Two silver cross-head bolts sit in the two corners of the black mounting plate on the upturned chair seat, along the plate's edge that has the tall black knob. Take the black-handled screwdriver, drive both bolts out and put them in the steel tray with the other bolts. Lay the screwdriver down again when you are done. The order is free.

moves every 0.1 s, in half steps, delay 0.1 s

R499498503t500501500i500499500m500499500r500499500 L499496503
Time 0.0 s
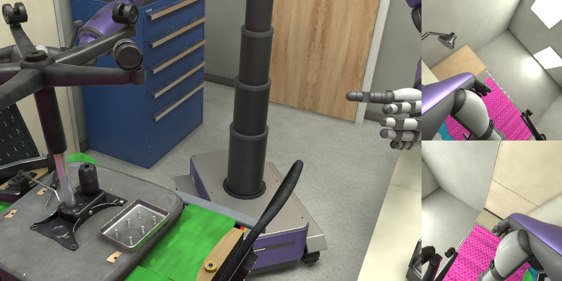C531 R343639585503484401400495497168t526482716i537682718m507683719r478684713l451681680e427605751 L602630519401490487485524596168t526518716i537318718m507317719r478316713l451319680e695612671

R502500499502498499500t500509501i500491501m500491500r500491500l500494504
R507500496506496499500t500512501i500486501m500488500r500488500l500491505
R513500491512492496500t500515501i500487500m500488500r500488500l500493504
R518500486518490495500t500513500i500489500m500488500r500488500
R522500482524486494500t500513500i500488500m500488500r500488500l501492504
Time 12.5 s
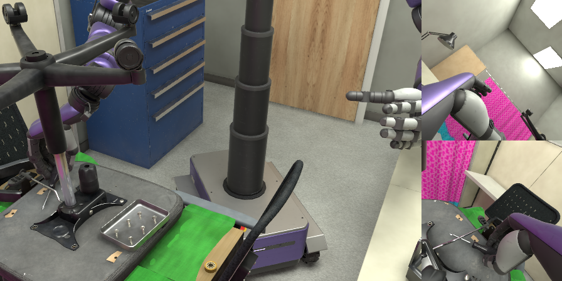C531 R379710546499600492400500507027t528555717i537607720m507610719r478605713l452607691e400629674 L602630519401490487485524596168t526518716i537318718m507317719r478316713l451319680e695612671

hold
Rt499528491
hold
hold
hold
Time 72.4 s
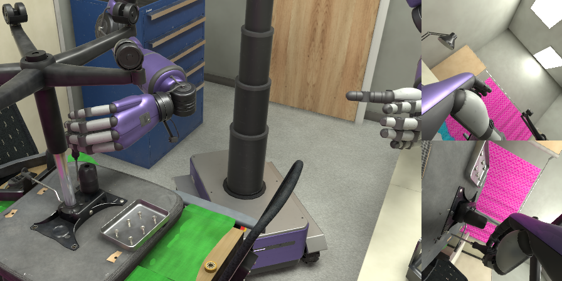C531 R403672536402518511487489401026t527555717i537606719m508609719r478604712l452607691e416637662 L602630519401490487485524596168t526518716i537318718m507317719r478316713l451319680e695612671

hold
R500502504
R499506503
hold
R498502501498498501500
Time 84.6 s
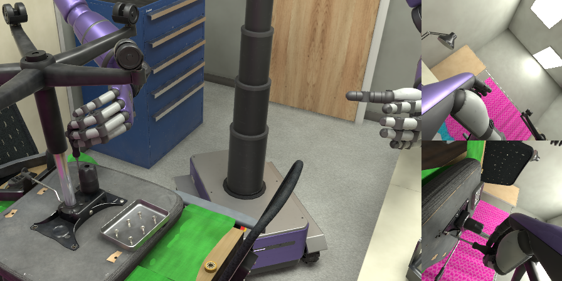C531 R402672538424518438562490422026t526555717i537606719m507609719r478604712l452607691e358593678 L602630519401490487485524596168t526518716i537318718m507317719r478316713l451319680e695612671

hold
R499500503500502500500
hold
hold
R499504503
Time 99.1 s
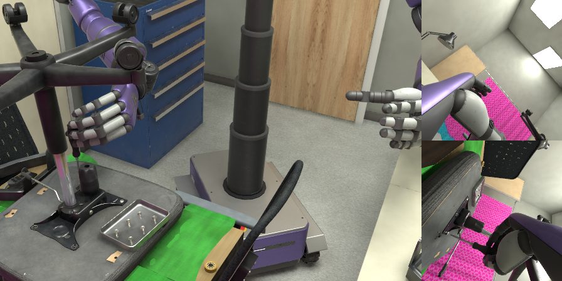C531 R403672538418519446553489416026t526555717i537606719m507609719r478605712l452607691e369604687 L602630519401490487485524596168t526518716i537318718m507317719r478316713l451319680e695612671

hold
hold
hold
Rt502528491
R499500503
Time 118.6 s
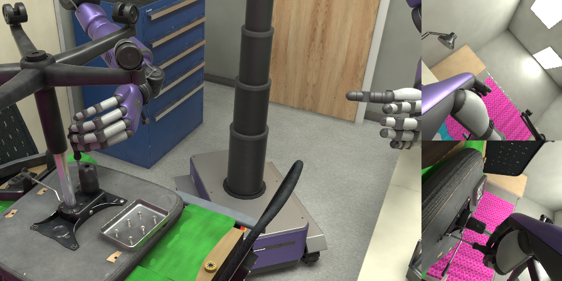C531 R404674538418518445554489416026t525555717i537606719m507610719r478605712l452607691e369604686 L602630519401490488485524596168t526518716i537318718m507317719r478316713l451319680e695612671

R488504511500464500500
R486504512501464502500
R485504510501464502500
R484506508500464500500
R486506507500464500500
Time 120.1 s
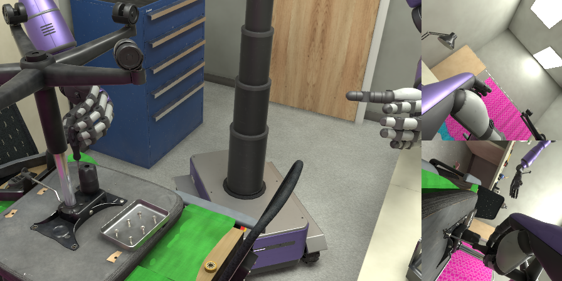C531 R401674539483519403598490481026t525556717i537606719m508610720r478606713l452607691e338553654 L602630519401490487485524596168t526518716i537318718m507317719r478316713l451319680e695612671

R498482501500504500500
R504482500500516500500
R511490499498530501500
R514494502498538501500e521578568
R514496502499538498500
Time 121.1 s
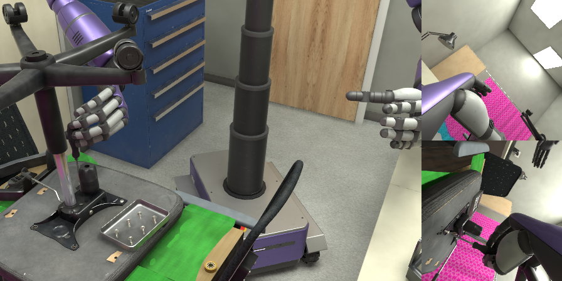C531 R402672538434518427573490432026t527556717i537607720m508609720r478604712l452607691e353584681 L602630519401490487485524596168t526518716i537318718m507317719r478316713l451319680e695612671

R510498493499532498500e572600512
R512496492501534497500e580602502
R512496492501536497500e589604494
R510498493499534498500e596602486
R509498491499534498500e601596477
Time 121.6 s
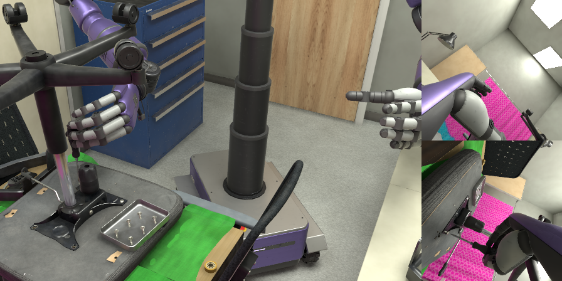C531 R403672538413518453545490411026t527556717i537607720m508609720r478604712l452607691e374609685 L602630519401490487485524596168t526518716i537318718m507317719r478316713l451319680e695612671

R507498492499534498500e604590466
R508496489499536498500e608586456
R506500490500536500500
R505498488500536500500t501528491r500498499
R503498489499536498500
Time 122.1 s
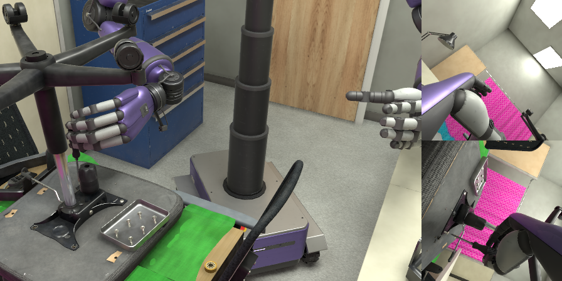C531 R403672537403518486512490401026t527556717i537607720m508609720r478604712l452607691e400629678 L602630519401490487485524596168t526518716i537318718m507317719r478316713l451319680e695612671

R503496489499536498500
R503498489500536500500
R502498490502534499500
R502498495501520497500
hold
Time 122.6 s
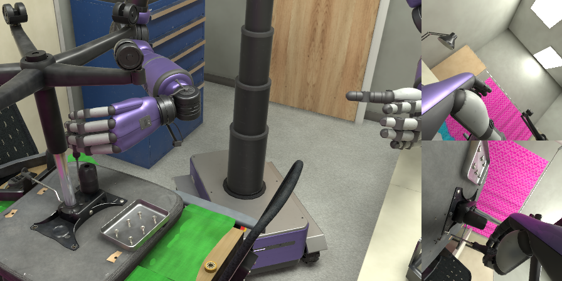C531 R404672536403519517481490402026t527556717i537607720m508609720r478605712l452607691e423639664 L602631518401490487485524596168t526518716i537318718m507317719r478316713l451319680e696612672

R500502504
R497506504
R498506501
hold
hold
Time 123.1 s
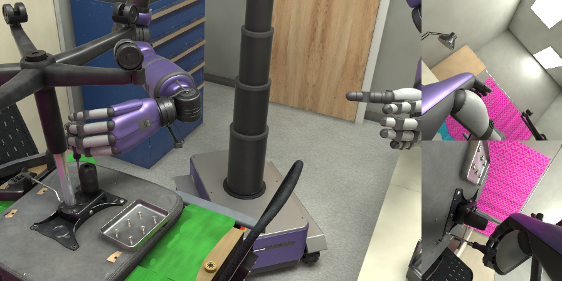C531 R404673536403519515482490402026t527556717i537607720m508609720r478605712l452607691e423639664 L602630518401490487485524596168t526518716i537318718m507317719r478316713l451319680e695612671

hold
R499494503
R499490503
R499490503
R499496503
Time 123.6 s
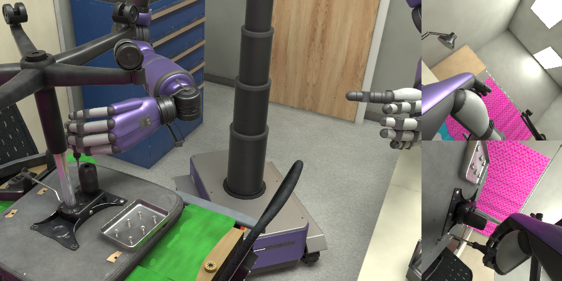C531 R404672536403519515483490402026t527556717i537607720m508609720r478605712l452607691e422639665 L602630519401490487485524596168t526518716i537318718m507317719r478316713l451319680e695612671

R499504503
R498508501
hold
R499500503
R499498503500500500500
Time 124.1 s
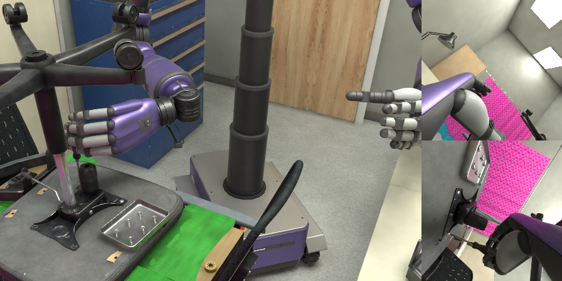C531 R404673536403519515482490402026t527556717i537607720m508609720r478605712l452607691e422639664 L602630519401490487485524596168t526518716i537318718m507317719r478316713l451319680e695612671

Rm500494497
R499500503
R499504503
R500506504
R499504503
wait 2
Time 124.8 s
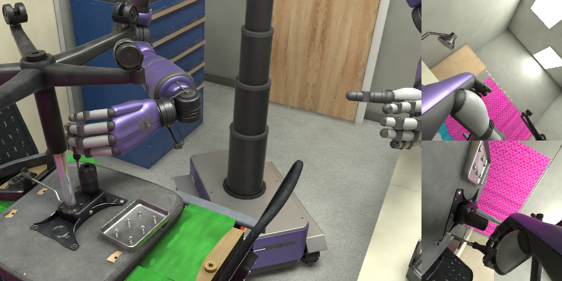C531 R404674536403519515483490402026t526556717i537607719m508609719r478605712l452607691e423639664 L602630519401490487485524596168t526518716i537318718m507317719r478316713l451319680e695612671

hold
R500494504e505500475
R500486504
R497486504
hold
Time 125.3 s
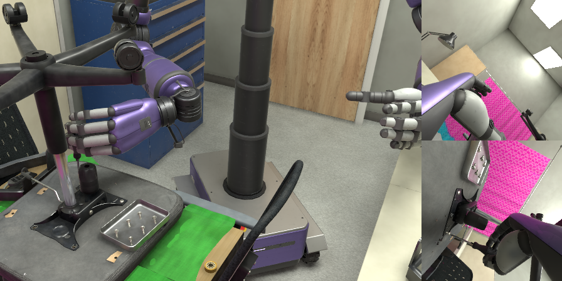C531 R404672536403519515483490402026t526556717i537607720m508609719r478605712l452607691e421639664 L602630519401490487485524596168t526518716i537318718m507317719r478316713l451319680e695612671

R498502501
R500508500
hold
hold
hold
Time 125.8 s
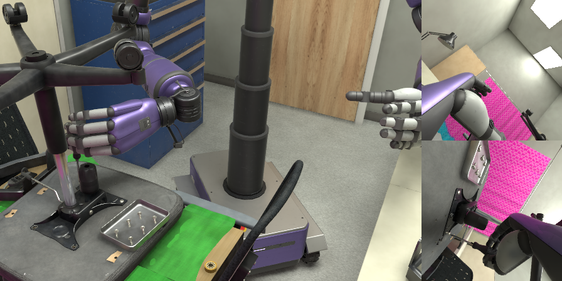C531 R404673536403519516482490402026t526556717i537607720m508609719r478605712l452607691e422639664 L602630519401490487485524596168t526518716i537318718m507317719r478316713l451319680e695612671

hold
R499504503
R499508503
hold
hold
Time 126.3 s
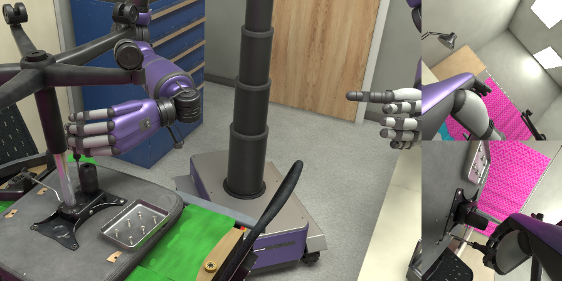C531 R404674536403519515482490402026t526556717i537607719m508609719r478605712l452607691e422639664 L602630519401490487485524596168t526518716i537318718m507317719r478316713l451319680e695612671

hold
R499494503
R499486503
R498486501
hold
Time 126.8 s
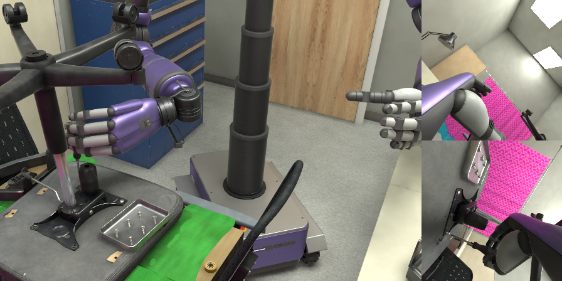C531 R404672536403519515483490402026t526556717i537607720m508609719r478605712l452607691e422639664 L602630519401490487485524596168t526518716i537318718m507317719r478316713l451319680e695612671

R499502503
R499508503
hold
hold
hold
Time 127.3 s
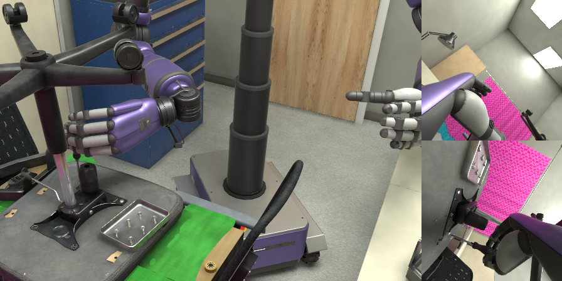C531 R404673536403519515482490402026t526556717i537607720m508609719r478605712l452607691e422639664 L602630519401490487485524596168t526518716i537318718m507317719r478316713l451319680e695612671

R498502501
R496506502
R499506503
hold
R499502503
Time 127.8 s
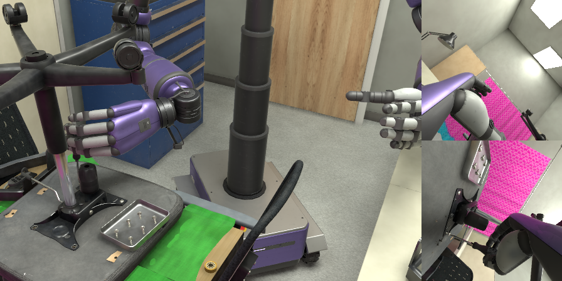C531 R404674536403519515482490402026t526556717i537607719m508609719r478605712l452607691e422639664 L602630519401490487485524596168t526518716i537318718m507317719r478316713l451319680e695612671

hold
hold
R500496504
R500486504
R499486503
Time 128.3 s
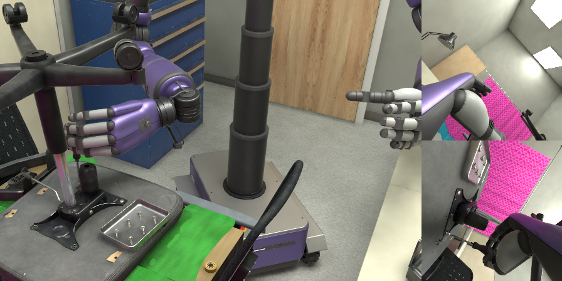C531 R404673536403519515483490402026t526556717i537607720m508609719r478605712l452607691e422639664 L602630519401490487485524596168t526518716i537318718m507317719r478316713l451319680e695612671

R499490503
R502500504
R501506502
R501506502
R499502503
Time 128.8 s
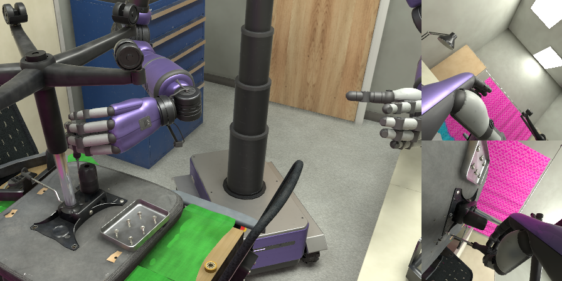C531 R404673536403519516482490402026t526556717i537607720m508609719r478605712l452607691e422639664 L602630519401490487485524596168t526518716i537318718m507317719r478316713l451319680e695612671

hold
hold
R498504501
R498508501
hold
hold
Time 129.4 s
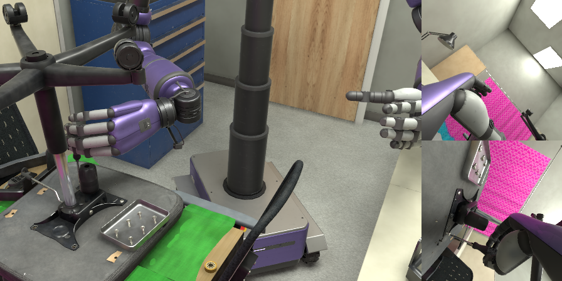C531 R404674536403519515482490402026t526556717i537607719m508609719r478605712l452607691e422639664 L602630519401490487485524596168t526518716i537318718m507317719r478316713l451319680e695612671

hold
R499494503
R499486503
R497486504
hold
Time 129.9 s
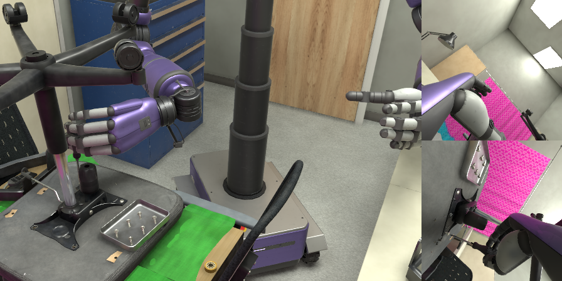C531 R404672536403519515483490402026t526556717i537607720m508609719r478605712l452607691e422639664 L602630519401490487485524596168t526518716i537318718m507317719r478316713l451319680e695612671

R498502501
R498508501t502527491i499480493r500498500
hold
hold
hold
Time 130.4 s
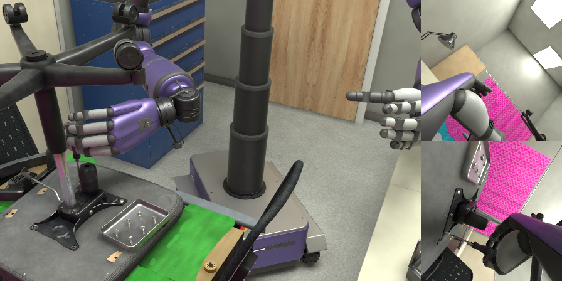C531 R403673536403519515482490402026t526556717i537607719m508609719r478605713l452607691e422639664 L602630519401490487485524596168t526518716i537318718m507317719r478316713l451319680e695612671

hold
R498504501
R501506502
R501504502
hold
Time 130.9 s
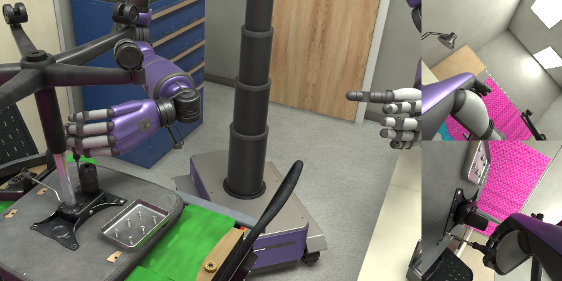C531 R404674536403519515482490402026t526556717i537607719m508609719r478605713l452607691e423639664 L602630519401490487485524596168t526518716i537318718m507317719r478316713l451319680e695612671

hold
hold
R497494504
R499486503500502500500
R497486499500512500500
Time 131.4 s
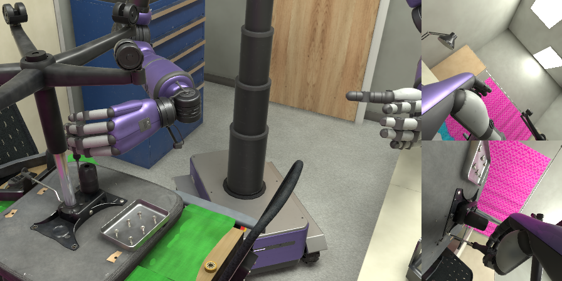C531 R403673536403519516482490402026t526556717i537607719m508609719r478605713l452607691e422639664 L602630519401490487485524596168t526518716i537318718m507317719r478316713l451319680e695612671

R500492496500522500500
R501496493500528500500
R500498491500530500500
R498498492500530500500
R499498494499526498500r501497499
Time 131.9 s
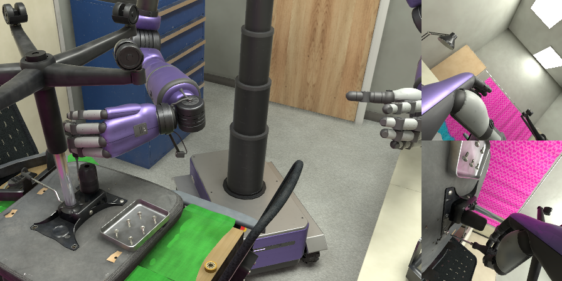C531 R403672536410518539458489410026t526556717i537607719m508609719r478605713l452607691e437641649 L602630519401490487485524596168t526518716i537318718m507317719r478316713l451319680e695612671

R500498496499514498500
hold
R500502504
R500506504e504496478
R499506503
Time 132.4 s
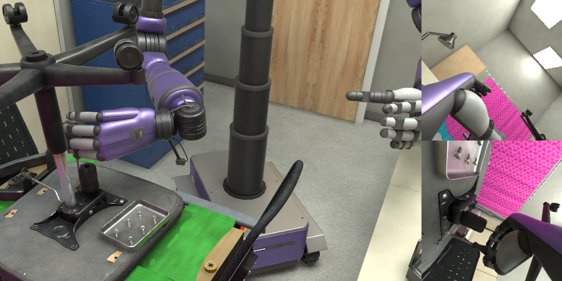C531 R404673535413519545453490413026t526555717i537607719m508609719r479605713l452607691e440641645 L602630519401490487485524596168t526518716i537318718m507317719r478316713l451319680e695612671

hold
hold
hold
hold
R499504503
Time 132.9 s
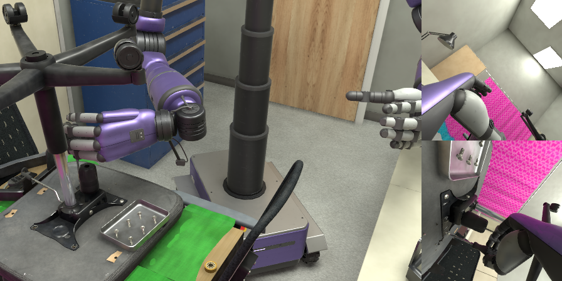C531 R404673535413519545453489412026t526555717i537607719m508609719r479605713l452607691e439641645 L602630519401490487485524596168t526518716i537318718m507317719r478316713l451319680e695612671

R500506504
R500504504
hold
hold
R499494503
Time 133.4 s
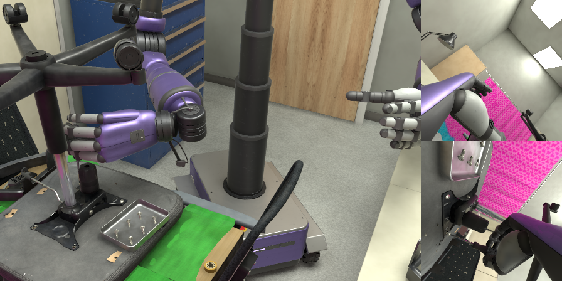C531 R404674535413519545453489412026t526556717i537607719m508609719r479605713l452607691e439641645 L602630519401490487485524596168t526518716i537318718m507317719r478316713l451319680e695612671

R499486503502498499500
R501486506500486500500
R502492512500470500500
R502498517500462500500
R500498518499460503500
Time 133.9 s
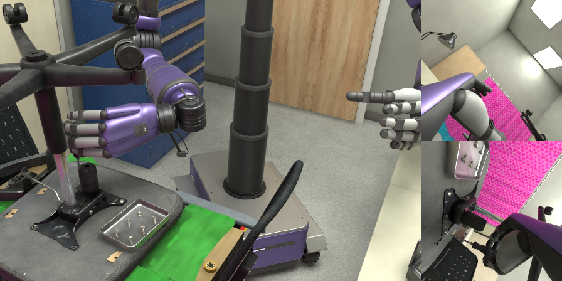C531 R404672536406520528470490405026t527555717i537606719m508609719r479605713l452607691e430641657 L602630519401490488485524596168t526518716i537318718m507317719r478316713l451319680e695612671

R498500514499462503500
R497500515499464503500
R497500515499464503500
R495500516498462501500e416464537
R495500516500462500500e410456531
